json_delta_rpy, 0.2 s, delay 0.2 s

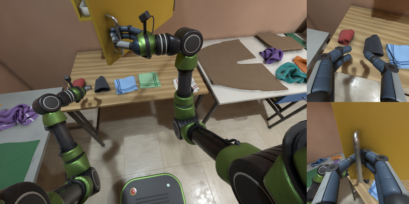R 549 49 1230, 59 81 0, 81 -59 0, 0, tips 0 -4 143, 12 4 146, -12 4 146. L 637 305 911, 81 13 -58, 16 -99 0, 30, tips 0 24 145, 12 -23 146, -12 -23 147. Base. Head -9 54. Camera 106 -10 1455, 57 -9 -82, -15 -99 0

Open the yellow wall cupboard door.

{"right": {"position": {"x": -11.0, "y": -15.8, "z": 0.0}, "rotation": {"roll": 0.5, "pitch": 0.0, "yaw": 1.7}}}
